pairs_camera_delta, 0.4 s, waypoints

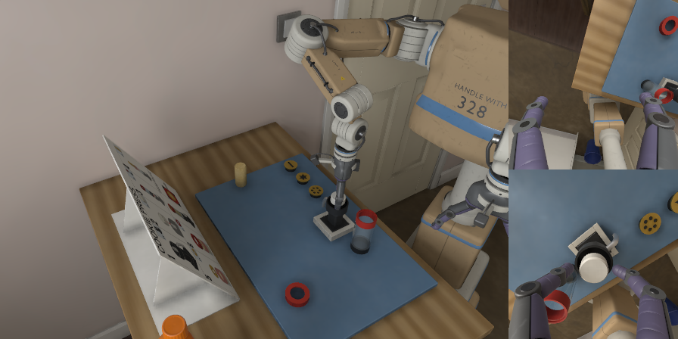R 237 74 1185, 1 76 65, 19 -64 74, 55, tips 0 -36 146, 0 35 147. L 428 141 819, 2 76 65, -76 -41 50, 126, tips 0 75 146, 0 -74 147. Base. Camera 978, -2 -76 -65

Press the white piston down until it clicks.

R: position x=+0 y=+0 z=+1 grip=-10 thumb thumb_x=+0 thumb_y=+5 thumb_z=+0 index index_x=+0 index_y=-5 index_z=+0 | L: position x=+0 y=+0 z=+0
